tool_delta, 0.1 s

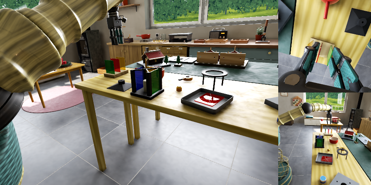R -149 95 1118, 4 100 4, -61 5 -79, 36. Camera 334, -3 38 92, 100 7 0

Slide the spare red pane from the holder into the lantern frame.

R452487516497500498500
